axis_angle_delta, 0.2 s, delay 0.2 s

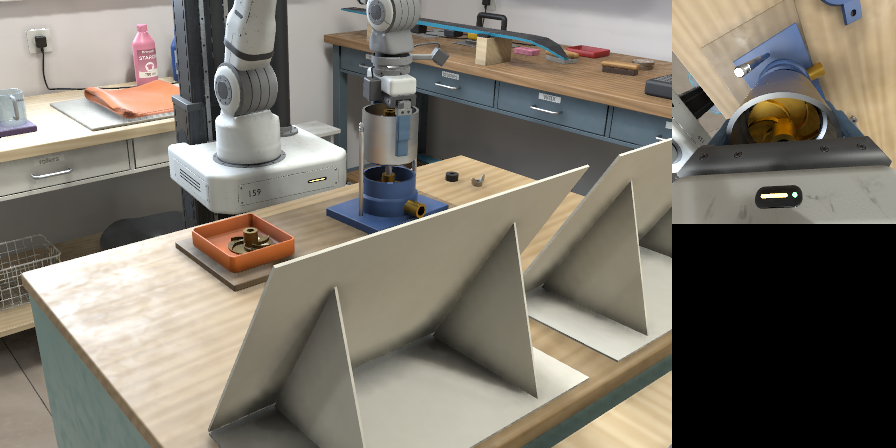R 509 69 153, 0 0 -100, 98 -22 0, 98. Camera 1540 -668 532, -79 48 -39, 52 85 0

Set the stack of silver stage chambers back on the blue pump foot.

position: -0.1 0.0 -0.6; gripper: 8.6
